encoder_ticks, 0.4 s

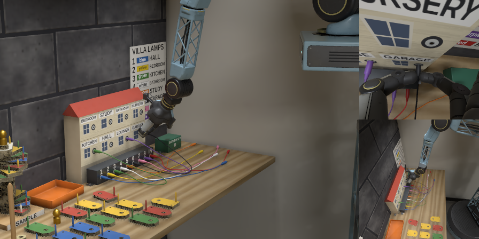R joints 30 74 0 94 2 -28 78, 761 -406 112, 55 -33 -76, -37 -92 13, 3, tips 0 -16 158, 30 126 156, 0 10 161, -30 125 156. Torso joints 825. Base. Camera 233 1792 709, 17 -96 -23, -98 -17 0
2385,2887,2046,3117,2068,1731,2936,3,0,-16,158,30,126,156,0,10,161,-30,125,156,825,0,0,2048

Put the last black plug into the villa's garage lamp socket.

2385,2885,2045,3118,2069,1726,2936,0,0,-12,156,30,126,156,0,2,156,-30,126,156,825,0,0,2048
